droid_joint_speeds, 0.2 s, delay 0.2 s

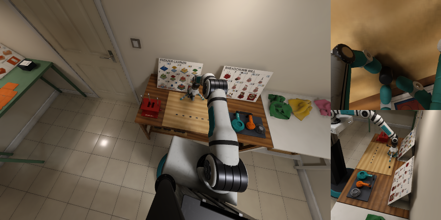R joints -13 79 56 0 45 -4, 710 153 19, 0 0 -100, 95 31 0, 31, tips 0 -24 133, 113 -37 129, 14 19 133, -14 19 133, -112 -37 129. Torso joints 886. Base. Camera 6 208 963, 45 14 -88, 31 -95 0

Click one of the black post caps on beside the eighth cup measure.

[0.00, 0.00, 0.00, 0.00, 0.00, 0.00, 0.80, 0.000, 0.000, 0.000, 0.000, 0.000, 0.000, 0.000, 0.000, 0.000, 0.000, 0.000, 0.000, 0.000, 0.000, 0.000, 0.000, 0.000, 0.000, 0.00]
